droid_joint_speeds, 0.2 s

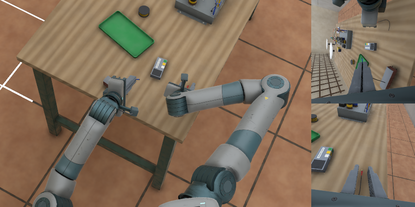R joints -48 82 33 139 -147 110 118, 353 -644 39, 14 -73 -67, -98 -19 0, 26. L joints 71 -19 -69 78 59 -54 112, 511 -470 168, 10 -85 -52, -32 47 -82, 2. Torso joints 592. Camera 82 297 1714, 18 -42 -89, -84 -53 9

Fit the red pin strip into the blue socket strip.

[-0.02, -0.04, 0.00, -0.07, -0.05, -0.07, -0.07, 0.90, 0.00, 0.00, 0.00, 0.00, 0.00, 0.00, 0.00, 1.00, 0.000]
